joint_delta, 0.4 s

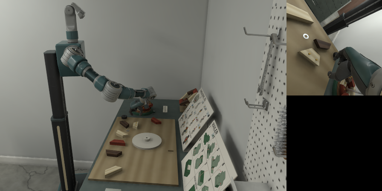R joints 55 36 -76 76 105 -87 -143, 460 -90 937, 8 37 -92, -98 20 -1, 29, tips 15 17 124, 15 77 125, 6 44 74, -10 40 66, -21 39 59. Torso joints 872. Base. Camera 328 -1613 1648, 11 93 -35, 99 -12 0

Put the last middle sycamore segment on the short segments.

R500501500501500500500501t500500500m500500500r500500500l500500499 B492449502
